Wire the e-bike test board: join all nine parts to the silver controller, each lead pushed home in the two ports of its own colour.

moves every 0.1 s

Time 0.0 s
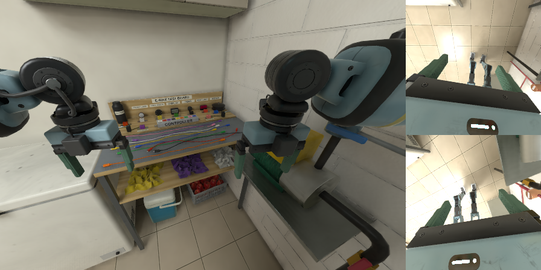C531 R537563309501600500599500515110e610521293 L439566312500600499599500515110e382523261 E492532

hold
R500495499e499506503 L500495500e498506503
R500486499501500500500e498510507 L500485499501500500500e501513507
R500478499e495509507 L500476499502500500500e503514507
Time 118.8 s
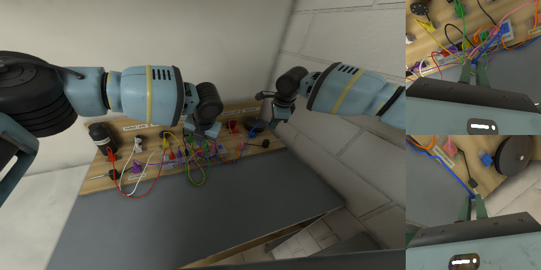C540 R578590374511597521523477594012e612534296 L498592349489594532595520474012e436523299 E496540

R497496521504508515500e498503502 L540509528513491490500
R497496521504508516500 L535511525512492491500
R496498521503508516500 L530513522511493493500
R496502521503509516500 L524515519510493494500
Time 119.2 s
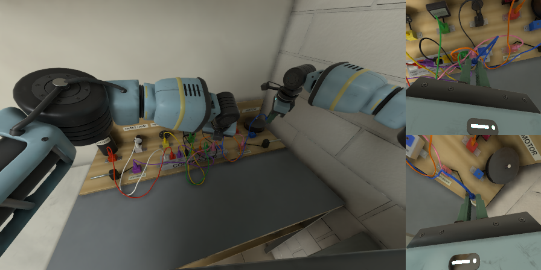C540 R577589383491596526540480589012e610537298 L514596360495588548599511490012e450529300 E496540

R496503521503509516500 L518516516508494494500
R497505521504509516500 L511519512507495495500
R497509520504509516500 L506521509506496496500
R496516519503509516500 L503523507505497497500
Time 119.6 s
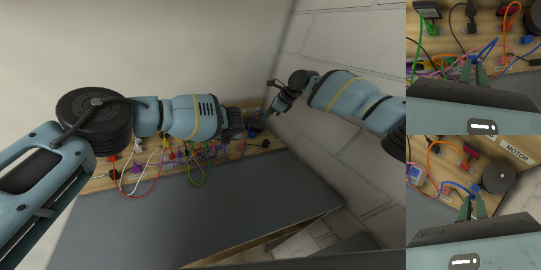C540 R575590391474591532554486583012e609543300 L519603366497582557600505498012e456536300 E496540

R496522518503508515500 L501523507504497497500e504513501
R496530514503507513500 L500519506503498497500e505510501
R497536509503506510500 L499514505502499498500
R497535506502504507500 L499508504
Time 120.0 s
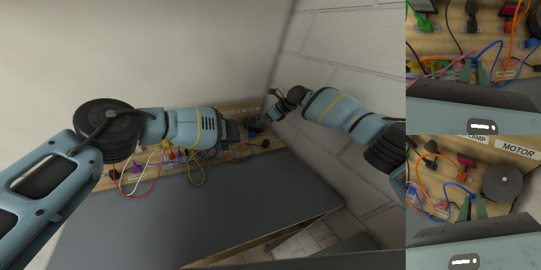C540 R573603398459582540566496575012e607553300 L520612369499579561600500502012e457540300 E496540

R498533503501503505500e496517501 L500506502
R498525502501502504500 L500502502
R499517501501501503500 L500500502
R499510500
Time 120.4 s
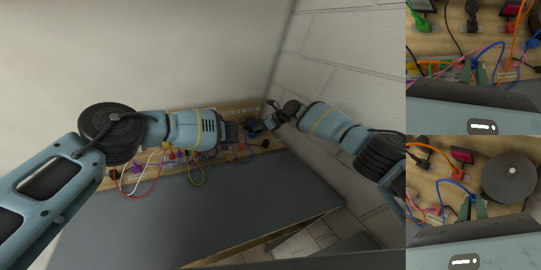C540 R572615399455579543569500573012e605560301 L520614370499579561600500502012e458542300 E496540

R500503500
hold
hold
R500502500 L500502500
R500504499 L499503500
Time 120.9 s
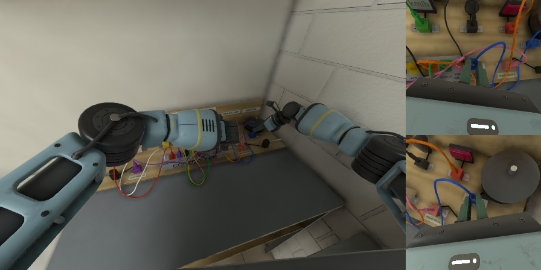C540 R573616399455579543569500573012e605560301 L520614370499579561600500502012e458542300 E496540

R499505499 L500504500
R500505500 L500505500e499507501
R500506500 L500506500e498510501
R500507500499500500500 L499507500e498511501
